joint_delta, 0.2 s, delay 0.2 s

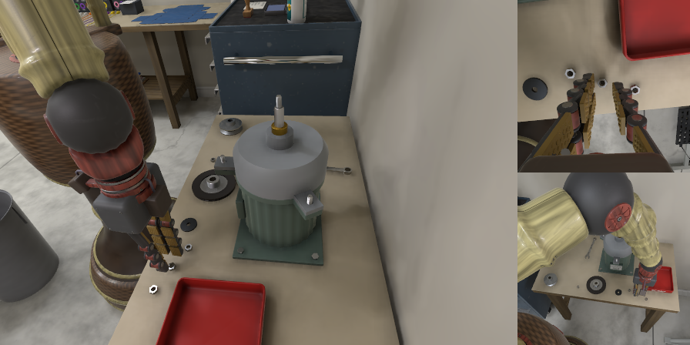R joints 20 33 39 82 1 25 -43, 569 -194 767, 0 0 -100, 38 -93 0, 22. Torso joints 254. Camera 881 -316 1191, -45 60 -66, 83 55 -6

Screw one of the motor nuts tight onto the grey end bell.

R498500500500499500502500
